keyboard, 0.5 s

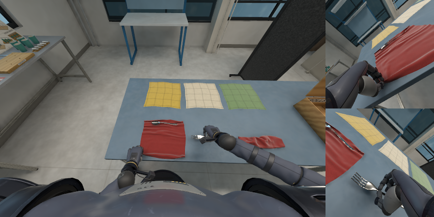R 275 681 266, 0 100 0, -2 0 100, 0, tips 18 37 106, 19 52 108, 7 44 65, -10 42 58, -22 41 53. L -132 696 160, 0 98 21, -2 21 -98, 0, tips 15 -43 122, 21 -56 125, 4 -55 124, -13 -52 122, -28 -54 109. Base. Head 0 54. Camera 715, 0 81 58, 100 0 0

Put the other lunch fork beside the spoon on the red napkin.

R> a46 r12 w15 e1
